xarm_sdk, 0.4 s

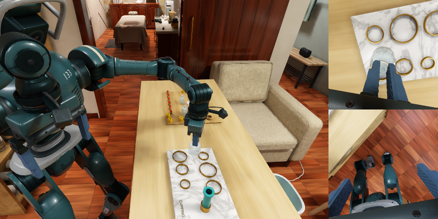R 341 -142 331, 0 0 -100, 0 -100 0, 110. L 522 234 126, 3 2 -100, 17 -98 -2, 13. Base. Camera 667 -290 637, -39 72 -57, 88 48 0
right.set_servo_cartesian([341.2, -141.6, 330.8, -179.9, -0.1, -0.1])
right.set_gripper_position(850)
left.set_servo_cartesian([521.7, 234.3, 126.0, -179.1, -2.2, 10.0])
left.set_gripper_position(98)
base.move(0.0, 0.0, 0.0)

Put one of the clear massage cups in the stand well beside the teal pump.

right.set_servo_cartesian([341.3, -141.7, 330.7, -179.9, 0.0, -0.1])
left.set_servo_cartesian([598.5, 175.1, 113.7, -178.8, -2.8, 4.0])
left.set_gripper_position(60)
base.move(-0.1, 0.1, 0.0)
